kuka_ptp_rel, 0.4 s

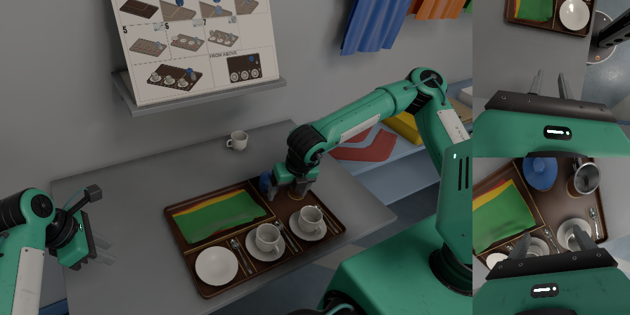R joints 114 18 -100 115 -78 82 -71, 455 2 116, 13 -5 -99, -25 -97 1, 88. L joints 71 90 -56 103 122 -96 -71, 444 487 156, 1 -49 -87, -100 0 -1, 30. Torso joints 478. Base. Camera 0 461 774, 65 -39 -65, -46 -88 8

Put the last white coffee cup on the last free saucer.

R: PTP_REL {A1 0.64, A2 -9.58, A3 -3.84, A4 -14.27, A5 -3.62, A6 1.17, A7 5.38}
R: GRIP(98.4)
L: PTP_REL {A1 0.11, A2 -0.04, A3 0.11, A4 0.00, A5 0.03, A6 -0.16, A7 0.14}
SET_torso({t1 -1.1})
